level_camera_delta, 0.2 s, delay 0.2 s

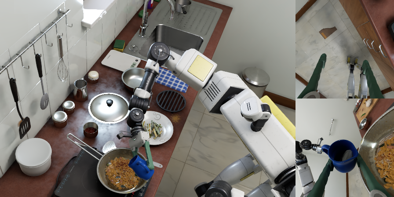R 133 1262 809, 20 22 -96, -51 86 9, 71. L 327 1266 499, 5 100 2, -40 0 92, 124. Camera 2298, 8 71 70, 99 -12 0

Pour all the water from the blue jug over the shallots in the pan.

R499495500494502481490 L501500500
